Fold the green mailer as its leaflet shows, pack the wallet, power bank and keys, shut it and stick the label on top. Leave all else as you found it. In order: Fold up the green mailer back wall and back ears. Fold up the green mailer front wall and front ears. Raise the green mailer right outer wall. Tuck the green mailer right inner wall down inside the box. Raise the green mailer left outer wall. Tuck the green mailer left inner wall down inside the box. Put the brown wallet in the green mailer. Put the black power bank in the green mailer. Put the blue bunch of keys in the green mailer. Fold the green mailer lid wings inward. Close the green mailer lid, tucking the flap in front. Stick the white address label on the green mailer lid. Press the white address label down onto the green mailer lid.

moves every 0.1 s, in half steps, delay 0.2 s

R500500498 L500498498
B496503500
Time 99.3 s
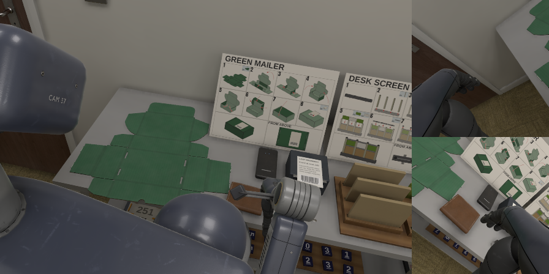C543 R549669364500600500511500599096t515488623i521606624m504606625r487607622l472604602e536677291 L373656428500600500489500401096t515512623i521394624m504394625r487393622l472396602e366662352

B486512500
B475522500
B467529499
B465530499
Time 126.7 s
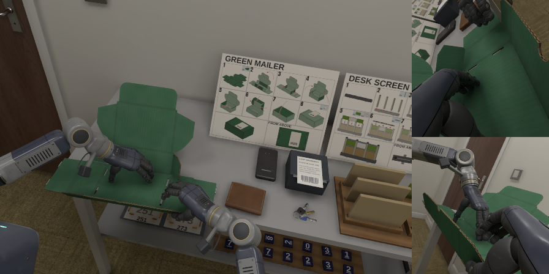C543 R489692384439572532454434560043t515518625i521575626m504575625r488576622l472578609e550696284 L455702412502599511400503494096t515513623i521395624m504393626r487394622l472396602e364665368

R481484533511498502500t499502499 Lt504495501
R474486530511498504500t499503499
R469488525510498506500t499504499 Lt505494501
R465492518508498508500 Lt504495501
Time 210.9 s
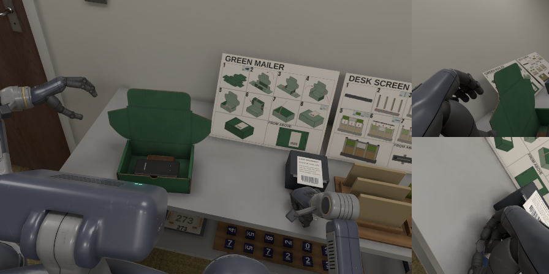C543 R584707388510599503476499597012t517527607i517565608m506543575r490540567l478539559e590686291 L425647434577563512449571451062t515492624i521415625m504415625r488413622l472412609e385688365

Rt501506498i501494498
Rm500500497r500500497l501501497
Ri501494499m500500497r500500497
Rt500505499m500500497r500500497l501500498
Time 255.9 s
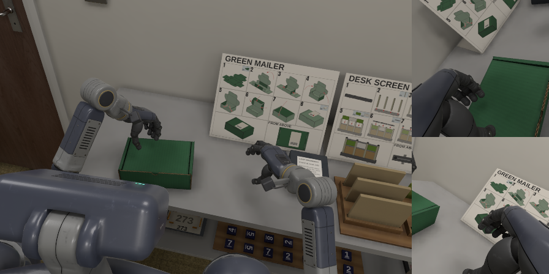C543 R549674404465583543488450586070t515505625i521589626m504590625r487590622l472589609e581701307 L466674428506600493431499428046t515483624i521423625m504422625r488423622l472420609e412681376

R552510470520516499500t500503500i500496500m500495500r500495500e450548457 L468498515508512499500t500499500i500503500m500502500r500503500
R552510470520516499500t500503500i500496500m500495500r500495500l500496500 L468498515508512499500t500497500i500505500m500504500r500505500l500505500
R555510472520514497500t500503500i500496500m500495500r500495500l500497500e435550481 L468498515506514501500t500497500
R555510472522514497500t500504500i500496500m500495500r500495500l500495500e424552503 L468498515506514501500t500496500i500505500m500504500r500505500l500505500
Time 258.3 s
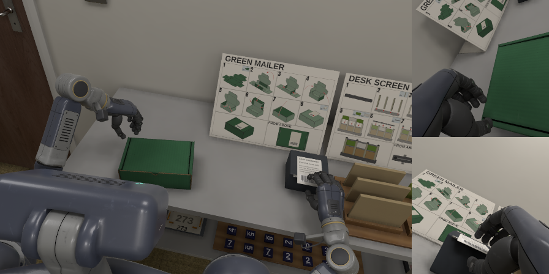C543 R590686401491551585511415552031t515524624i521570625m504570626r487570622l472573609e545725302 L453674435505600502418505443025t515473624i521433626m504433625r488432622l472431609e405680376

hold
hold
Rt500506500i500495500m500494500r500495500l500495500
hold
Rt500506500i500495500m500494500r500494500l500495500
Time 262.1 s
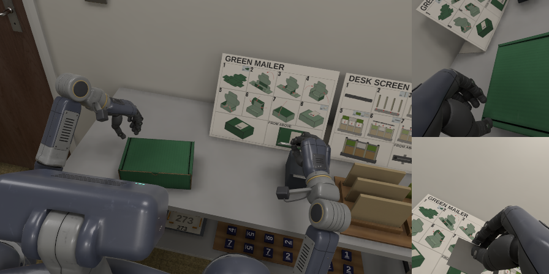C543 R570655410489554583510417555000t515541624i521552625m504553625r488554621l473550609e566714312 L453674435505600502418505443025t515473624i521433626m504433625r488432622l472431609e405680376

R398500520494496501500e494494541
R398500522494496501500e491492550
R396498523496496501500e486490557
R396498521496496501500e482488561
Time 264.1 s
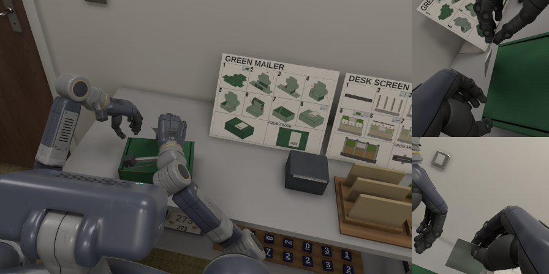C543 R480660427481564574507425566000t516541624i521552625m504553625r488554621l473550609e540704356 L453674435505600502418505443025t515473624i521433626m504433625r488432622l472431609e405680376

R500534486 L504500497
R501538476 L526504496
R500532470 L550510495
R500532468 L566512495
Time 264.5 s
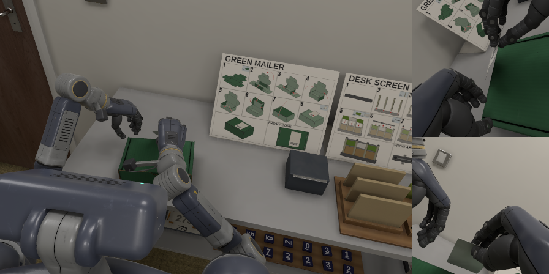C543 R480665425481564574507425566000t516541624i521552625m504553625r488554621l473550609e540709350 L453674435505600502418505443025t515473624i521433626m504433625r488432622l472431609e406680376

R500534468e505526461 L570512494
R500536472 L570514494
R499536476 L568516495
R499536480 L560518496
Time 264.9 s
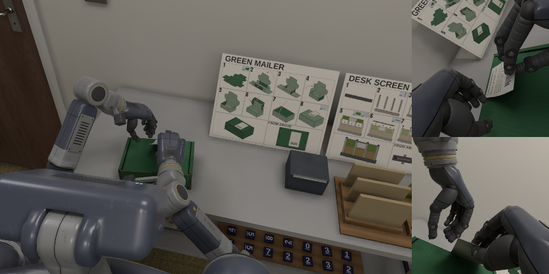C543 R480671420481564574507425566000t516541624i521552625m504553625r488554621l473550609e540714344 L466677435505600501418505443025t515473624i521433626m504433625r488432622l472431609e411681376

R500532486 L550522495
R501518492 L530526498
Rt501506498i499495498m500498500 L510528499
Rt500502499i500498499m500499500 L500516498
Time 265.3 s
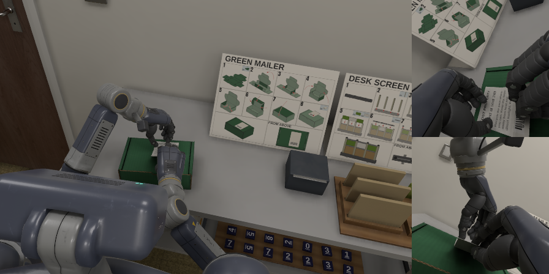C543 R480679416481564574507425566000t516541624i521552625m504553625r488554621l473550609e540720333 L479681434505600501418505443025t515473624i521433626m504433625r488432622l472431609e418682376

Rt500499500i500501500m500501500r500501500l500501500
R500500498t500498500i500502500m500502499r500503500l500503500 L500510498
Rt500497500i500504500m500504500r500504500l500504500
Rt500497500i500504500m500504500l500504500 Lt500502501
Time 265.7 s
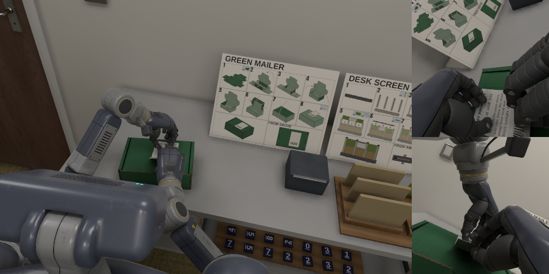C543 R480680415481564574507425566000t515540624i521553625m504554625r488554621l473550609e539720332 L480684434505600502418505443024t515472624i521433626m504433625r488432622l472431609e418684375

Rr500502500 Lt501503501
Rt500498500
Lt501504501
hold
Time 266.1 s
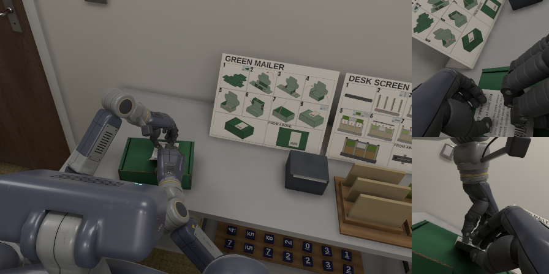C543 R480680415481564574507425566006t515536624i521557625m504558625r488558621l473555609e539720332 L480684434505600502418505443023t515471624i521433626m504433625r488432622l472431609e419684375

Rt501500500
Lt501505501
Lt501505502
Rt501499499i500503500m500502500r500502500l500505500
Rt500498499l500508500 Lt501505502
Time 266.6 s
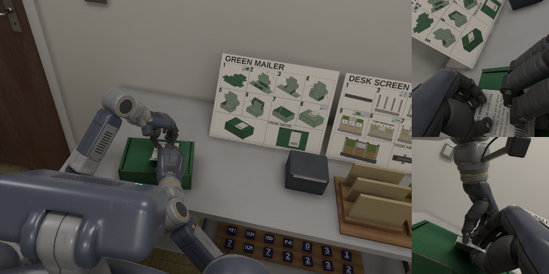C543 R480680415481564574507425566008t515535624i521557625m504558625r488558621l473555609e539720332 L480684434505600502418505443024t515472624i521433626m504433625r488432622l472431609e419684375

R499498496t500496500i500504501m500503501r500504500l500506500 Lt502506501
R499498492t500496500m500503500l500506500
R499498490t500495500i500504500m500504500r500504500l500505500
R498496484t500495501 L497510496t501506501
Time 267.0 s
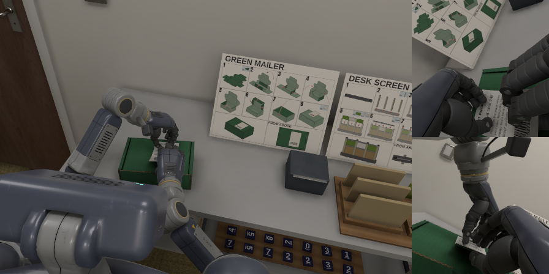C543 R480680415481564574507425566014t515532624i521561626m504561625r488562621l473562609e539720332 L480683434505600502418505443024t515472625i521433626m504433625r488432622l472431609e419684376

R499494480t500495500i500504499m500503500r500503500l500504500
R500492474t500496500i500502500
R502490473498500500500t500500501 Lt498504500
R519476479494500501500t500502500
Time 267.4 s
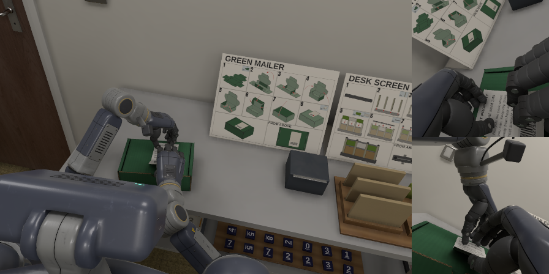C543 R480679411481564574507425566024t515526624i521565625m504565625r488565621l473567609e539721330 L480683434505600502418505443026t517474625i521433626m504433625r488432622l472431609e419684375

R541462488488500500500t500501500i500502500m500502500r500502500l500502500 L498508498t497503500
R560458498484496500500e535466550 L498496498
R569462504484492498500t500496500i500505500m500504500r500504500l500504500e548464540 L497486490t497503501
R568470507488490498500m500504500e547472520 L497484464t498501500
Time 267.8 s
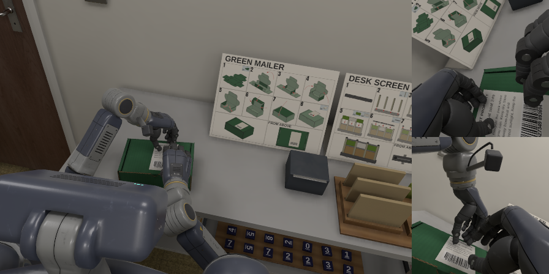C543 R488673408480570569506431572024t515527624i521566625m504566625r488567621l473569609e542717337 L480683434505600501418505443027t516476624i521433626m504433625r488432622l472431609e419684376

R560478508490488499500t500496500i500504500m500504500r500504500l500504500e545480504 L496490442t500497500
R558482510492488499500t500496500i500504500m500504500r500504500l500504500e544480498 L498508454
R558482514492488499500t500496500m500504500r500504500l500504500 L499520478t501497500
R557484514490488499500t500495500i500504500m500504500r500504500l500504500 L499518494
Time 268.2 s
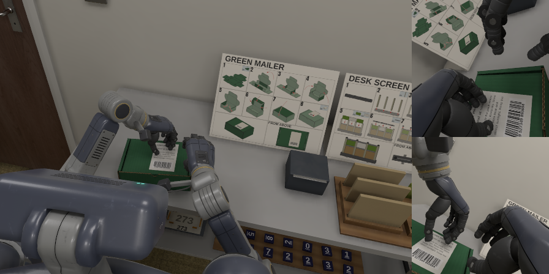C543 R500668410476575562500436577032t515523624i521570625m504571625r488571621l473573609e550713340 L480682426505600502418505443028t514476625i521433626m504433625r488432622l472431609e418686374

R556484512490488501500i500504500m500503500r500504500l500504500
R552486513492488501500t500496500i499504500m500504500r500504500l500504500 L497498496
R546488512494490499500t500497500 L499486490500500500500
R527490504i500502500 L500484468t501500500
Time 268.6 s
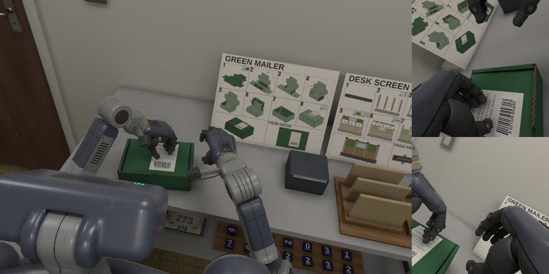C543 R512665413471579554493442581042t515518624i521575625m504575625r488576621l472578610e559708340 L480684425505600502418505443025t514473625i521433626m504433625r488432622l472431609e417689373

L497492448e491514491
R497498496500500500500 L496508456e488520488
L497520480
L499518494
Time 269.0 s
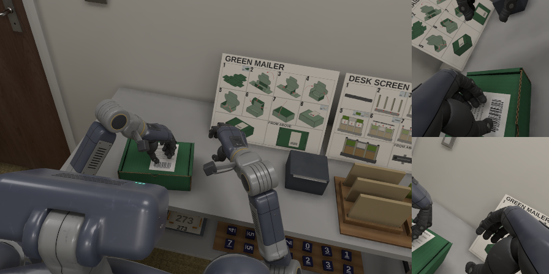C543 R518663414470580551490444582047t515516624i521578625m504578625r488578621l472580610e563705340 L480682417505600502418506443025t515473625i521433626m504433625r488432622l472431609e416690372

L500504498
L498482498
L496454499t500503500i500497500m500497500r500498500l500497500
L480444499
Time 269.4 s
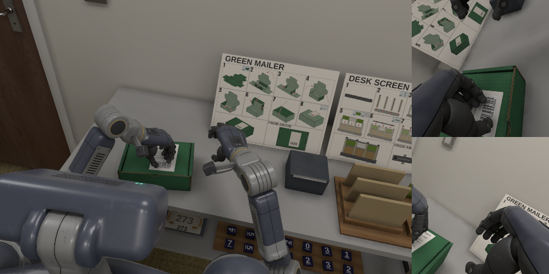C543 R517664414470580551490444582047t515516624i521578625m504578625r488578621l472580610e562705339 L480683416505600502418505443025t515473625i521433626m504433625r488432622l472431609e416691371

L461452497t500503500i500497500m500497500r500497500l500497500
L451466497t500504500i500497500m500497500r500496500l500497500
L449476497i500497500m500497500l500497500
L449480497t500505500i500495500m500495500r500495500l500495500e462488503
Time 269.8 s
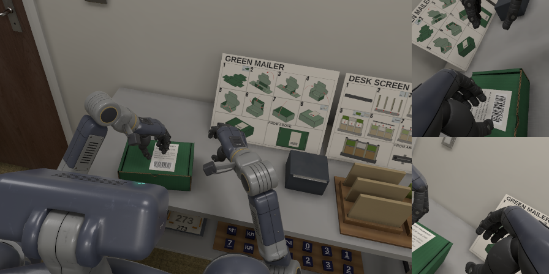C543 R517664414470580551490444582047t515516624i521578625m504578625r488578621l472580610e563705340 L473673416505600502418505443032t515476624i521430626m504430625r488429622l472427609e414686374

L449480497t500503500i500497500m500497500r500497500l500497500e450482503
L449482497t500505500i500495500m500495500r500495500l500495500e445480500
L449482497t500503500i500498500m500498500r500498500l500497500e447480497
L449482497t500506500i500495500m500495500r500495500l500495500e447478495
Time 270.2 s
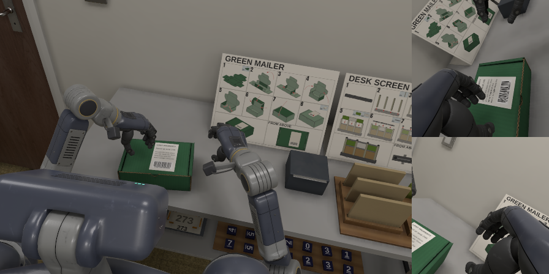C543 R517663414470580551490444582047t515516624i521578625m504578625r488578621l472580610e563705340 L462669416505600502418505443041t515481624i521425626m504425625r488424622l472423609e404682374

L451482497t500503500i500498500m500498500r500497500l500498500e449478493
L451482497t500506500i500494500m500494500r500494500l501496500e448476491
L449482497t500503500i500497500m500497500r500497500e446476487
L449482497t500506500i500494500m500494500r500494500l501496500e450476487
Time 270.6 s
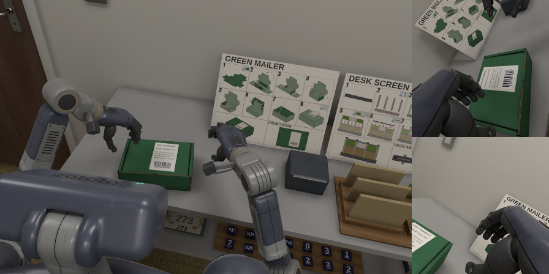C543 R517663414470580551490444582047t515516624i521578625m504578625r488578621l472580610e563705340 L453666415505600502418505443049t515485624i521421626m504421625r488420622l472419609e395679373

L451480497t500503500i500497500m500497500r500497500l500497500e451476485
L453482498t500506500i500494500m500494500r500494500l500495500e453474482
L457484498e457476482
L473490498e476488489
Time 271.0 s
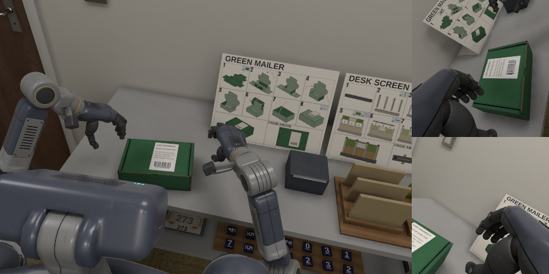C543 R517664414470580551490444582047t515516624i521578625m504578625r488578621l472580610e563705340 L442662415505600502418505443060t515491625i521416626m504416625r488415622l473414609e384674370

Ll500499500e494496497
hold
hold
hold
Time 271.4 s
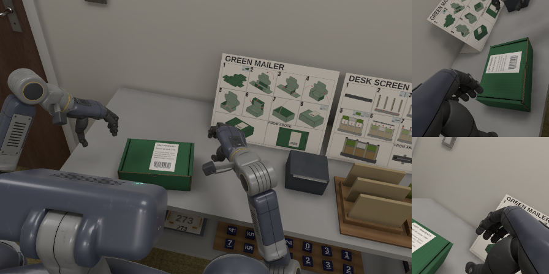C543 R517663414470580551490444582047t515516624i521578625m504578625r488578621l472580610e563705340 L437660415505600502418505443068t515494625i521412626m504412625r488411622l473410609e378670368

hold
L502500498
hold
hold
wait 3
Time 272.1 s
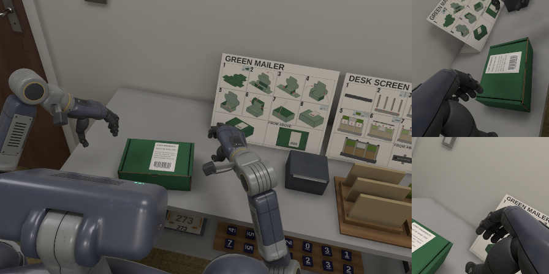C543 R517664414470580551490444582047t515516624i521578625m504578625r488578621l472580610e562705339 L437660415505600502418505443068t515494625i521412626m504412625r488411622l473410609e378670368

hold
hold
hold
hold
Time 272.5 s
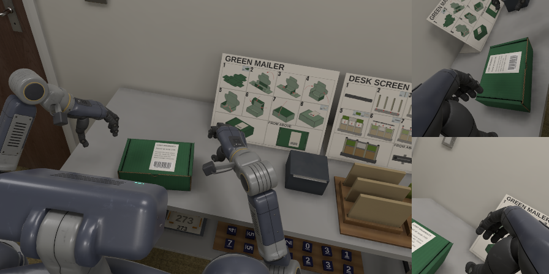C543 R517664414470580551490444582047t515516624i521578625m504578625r488578621l472580610e562705340 L437660415505600502418505443068t515494625i521412626m504412625r488411622l473410609e378670368

hold
hold
hold
hold
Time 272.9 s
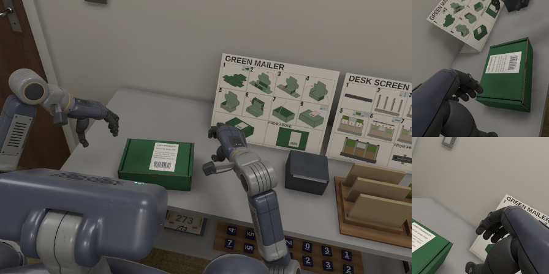C543 R517664414470580551490444582047t515516624i521578625m504578625r488578621l472580610e562705340 L437660415505600502418505443068t515494625i521412626m504412625r488411622l473410609e378670368

done
